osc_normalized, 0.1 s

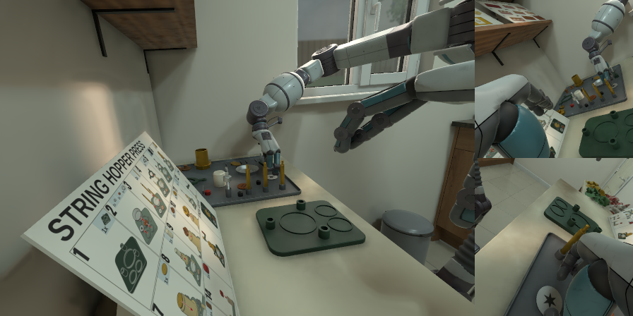R 602 -346 28, 0 0 -100, -10 100 0, 29, tips 24 24 133, 24 92 135, 9 55 93. L 536 192 233, 26 -36 -90, -51 73 -45, 119, tips 21 14 152, 30 -130 154, 6 -130 154. Base. Camera 742 435 344, -1 -95 -30, -100 4 -7

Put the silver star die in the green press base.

[0.000, -0.006, -0.014, 0.000, 0.000, 0.000, 0.51, 0.000, 0.000, 0.000, 0.000, 0.000, 0.000, 0.000, 0.000, 0.000, 0.000, 0.000, 0.000, 0.000, 0.000, 0.000, -1.00, 0.000, 0.000, 0.000, 0.000, 0.000, 0.000, 0.000, 0.000, 0.000, 0.000, 0.000, 0.000]
